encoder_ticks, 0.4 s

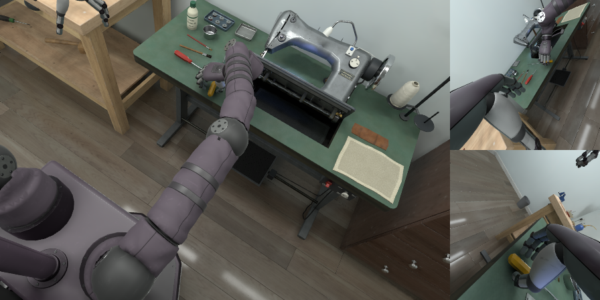R joints 2 76 38 45 -17 60 -97, 754 35 781, 24 14 -96, -30 95 6, 39, tips 15 15 139, 21 69 140, 4 69 140, -13 69 136, -27 73 120. L joints 29 1 15 103 10 45 -53, 519 379 1024, 0 0 -100, -88 48 0, 114, tips 15 25 137, 21 -109 140, 4 -110 141, -13 -110 136, -28 -109 119. Torso joints 458. Camera 80 -315 1646, 47 16 -87, 53 -84 14
2071,2914,2485,2555,1860,2726,940,39,15,15,139,21,69,140,4,69,140,-13,69,136,-27,73,120,2382,2064,2224,3221,2157,2556,1440,114,15,25,137,21,-109,140,4,-110,141,-13,-110,136,-28,-109,119,458

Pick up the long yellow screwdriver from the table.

2072,2925,2485,2548,1857,2722,934,39,15,15,139,21,69,140,4,69,140,-13,69,136,-27,72,120,2381,2066,2224,3219,2156,2556,1442,114,15,25,138,21,-110,140,4,-110,141,-13,-110,136,-28,-111,118,458
